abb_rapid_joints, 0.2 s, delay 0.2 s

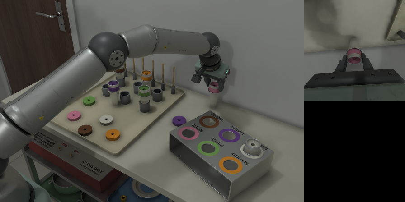R joints 18 59 0 49 10 48 -23, 798 -220 93, 42 0 -91, 0 100 0, 41. Torso joints 507. Base. Camera -154 -628 735, 66 49 -57, 58 -81 -2
MoveAbsJ [18.2,59.5,-0.2,49.5,10.3,47.7,-23.4], vmax, fine, tool0;
g_MoveTo 40.8;
Set_torso [506.7];
Set_base [0.0,0.0,0.0];

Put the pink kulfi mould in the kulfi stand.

MoveAbsJ [18.2,58.8,-0.2,49.3,10.3,48.6,-23.3], vmax, fine, tool0;
g_MoveTo 30.8;
Set_base [0.0,-0.3,0.0];
